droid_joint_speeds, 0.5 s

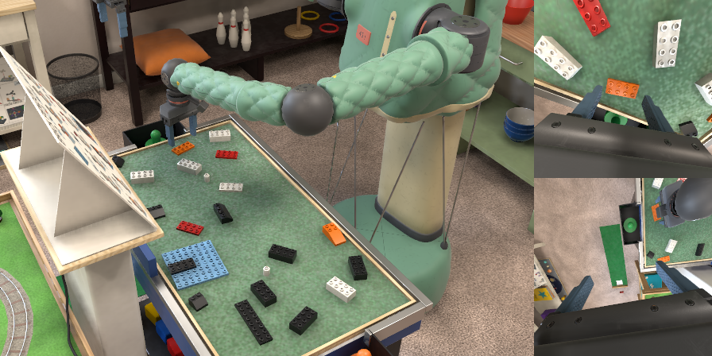R joints 105 59 -86 97 -81 105 -140, 774 -411 371, 0 0 -100, 0 100 0, 110. L joints 92 6 -102 93 90 -78 4, 686 -230 60, 0 0 -100, 99 12 0, 70. Torso joints 562. Base. Camera 1489 1254 1198, -48 -63 -61, -80 60 1

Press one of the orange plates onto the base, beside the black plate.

[0.00, 0.00, 0.00, 0.00, 0.00, 0.00, 0.00, 0.00, 0.00, -0.01, 0.00, 0.00, 0.00, 0.00, 0.00, 0.36, 0.000, 0.000, 0.000, 0.000]
